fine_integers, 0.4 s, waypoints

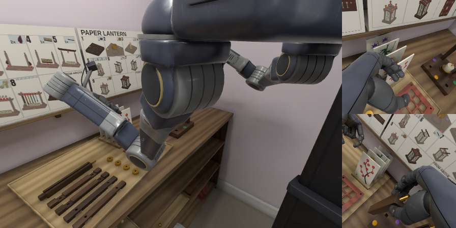R 541 -69 303, 1 20 -98, 71 69 15, 17, tips 15 29 124, 24 60 126, 6 61 125, -10 43 56, -22 42 51. L 520 204 218, -12 -76 -64, -98 -2 20, 33, tips 15 -23 124, 24 -71 125, 7 -71 125, -10 -40 66, -22 -39 60. Base. Camera -128 366 498, 76 -50 -41, -54 -84 3
54130,-6866,30278,-11828,-28180,-2893,1691,1494,2863,12433,2407,5996,12578,625,6110,12474,-1046,4322,5564,-2203,4180,5080,52025,20423,21823,17397,-15568,5980,3317,1501,-2294,12407,2366,-7117,12509,681,-7106,12527,-1018,-4034,6611,-2156,-3863,5987,0,0,0

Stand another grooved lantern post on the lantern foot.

53413,-10699,24550,-17300,-26257,-54,228,1713,4727,11870,2210,4934,12204,535,5342,12142,-1069,4353,5550,-2158,4178,5071,48177,32564,15476,21546,-15671,4932,3288,1514,-2282,12408,2364,-7122,12506,678,-7111,12524,-1021,-4043,6625,-2131,-3861,5990,4,-7,-5
